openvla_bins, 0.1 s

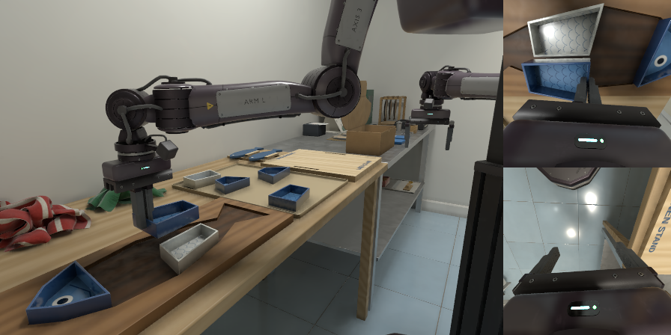R 595 -76 1065, 3 97 25, -88 -10 47, 110. L -202 100 592, 2 97 25, -66 20 -73, 3. Base. Camera 314, -3 -97 -25

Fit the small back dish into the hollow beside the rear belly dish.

128 128 128 128 128 128 255 128 129 129 128 128 128 1 128 128 128
